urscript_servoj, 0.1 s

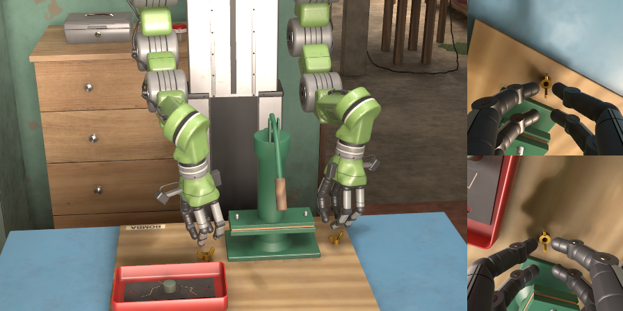R joints -9 -3 63 42 140 131 -62, 521 -93 75, -7 12 -99, -90 -43 1, 14, tips 19 -15 147, 18 15 147, -18 16 147, -18 -15 147. L joints 5 -21 61 69 58 -133 -105, 473 196 72, 7 -14 -99, 88 47 -1, 14, tips 18 15 147, 18 -15 146, -18 -14 146, -18 15 147. Torso joints 753. Base. Camera 1903 -97 864, -91 4 -40, 5 100 -1
servoj([-0.1614, -0.0488, 1.0932, 0.7308, 2.4418, 2.2918, -1.0848]) # right
rq_move(226) # right
set_thumb([0.019, -0.015, 0.147]) # right
set_index([0.018, 0.015, 0.147]) # right
set_middle([-0.018, 0.016, 0.147]) # right
set_ring([-0.018, -0.015, 0.147]) # right
servoj([0.0920, -0.3692, 1.0640, 1.2051, 1.0165, -2.3293, -1.8361]) # left
rq_move(227) # left
set_thumb([0.018, 0.015, 0.147]) # left
set_index([0.018, -0.015, 0.146]) # left
set_middle([-0.018, -0.014, 0.146]) # left
set_ring([-0.018, 0.015, 0.147]) # left
set_torso([0.753])
set_base([0.000, 0.000, 0.0000])

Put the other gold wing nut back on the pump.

servoj([-0.1620, -0.0505, 1.0611, 0.7433, 2.4671, 2.2510, -1.0771]) # right
set_thumb([0.019, -0.016, 0.146]) # right
set_index([0.018, 0.015, 0.146]) # right
set_middle([-0.018, 0.015, 0.147]) # right
set_ring([-0.018, -0.016, 0.147]) # right
servoj([0.0826, -0.3597, 1.0270, 1.2115, 0.9717, -2.2915, -1.8589]) # left
rq_move(225) # left
set_thumb([0.018, 0.016, 0.147]) # left
set_index([0.018, -0.015, 0.147]) # left
set_middle([-0.018, -0.015, 0.147]) # left
set_ring([-0.018, 0.016, 0.147]) # left
set_base([0.000, 0.000, -0.0002])
